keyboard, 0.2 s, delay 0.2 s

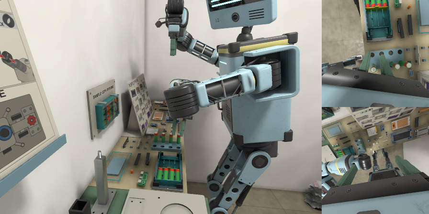R 63 12 921, 0 100 0, 14 0 99, 110. L 90 369 750, -13 90 -41, -92 4 40, 27. Base. Camera 458, 1 31 95, 100 -3 0

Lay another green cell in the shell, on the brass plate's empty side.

L> d2 f2 w9 k1 q4 j1
